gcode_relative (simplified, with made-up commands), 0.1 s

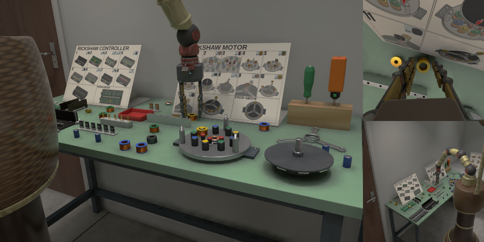R 382 -578 34, 0 0 -100, -30 -95 0, 43. Base. Camera -678 -414 361, 94 -11 -32, -13 -99 -5

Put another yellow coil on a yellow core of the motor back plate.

G91 G1 X0.1 Y0.7 Z0.2 A0.0 B0.0 C0.0 S27.3
